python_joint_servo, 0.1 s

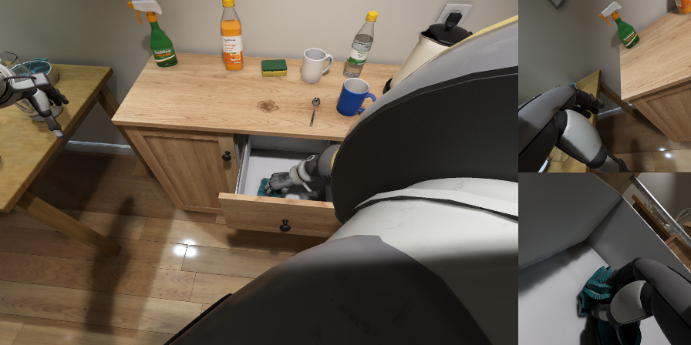R joints 23 44 -54 46 145 -39 -121, 426 -344 594, 10 12 -99, 59 79 16, 9, tips 14 32 105, 17 55 105, 3 53 106, -11 46 102, -24 43 92. L joints 62 16 -42 88 31 -82 25, 677 40 1020, 4 -1 -100, -95 31 -4, 81, tips 13 10 103, 18 -89 104, 3 -89 105, -11 -90 102, -24 -88 86. Torso joints 263. Camera 149 -44 1351, 43 -35 -83, -63 -77 0
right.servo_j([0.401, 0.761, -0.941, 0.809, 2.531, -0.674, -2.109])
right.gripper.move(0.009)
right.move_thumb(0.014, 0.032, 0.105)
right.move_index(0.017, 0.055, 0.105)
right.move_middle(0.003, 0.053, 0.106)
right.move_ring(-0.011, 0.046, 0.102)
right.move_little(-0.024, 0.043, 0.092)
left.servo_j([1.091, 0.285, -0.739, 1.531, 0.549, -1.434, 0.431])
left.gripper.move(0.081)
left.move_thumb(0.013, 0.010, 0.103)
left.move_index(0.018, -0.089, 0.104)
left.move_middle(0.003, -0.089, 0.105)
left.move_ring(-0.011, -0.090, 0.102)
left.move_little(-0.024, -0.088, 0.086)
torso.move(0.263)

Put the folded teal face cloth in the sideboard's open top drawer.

right.servo_j([0.407, 0.766, -0.952, 0.815, 2.522, -0.672, -2.088])
right.gripper.move(0.000)
right.move_thumb(0.015, 0.050, 0.098)
right.move_index(0.017, 0.047, 0.103)
right.move_middle(0.003, 0.046, 0.104)
right.move_ring(-0.010, 0.046, 0.103)
right.move_little(-0.024, 0.048, 0.092)
left.servo_j([1.093, 0.284, -0.739, 1.529, 0.549, -1.435, 0.432])
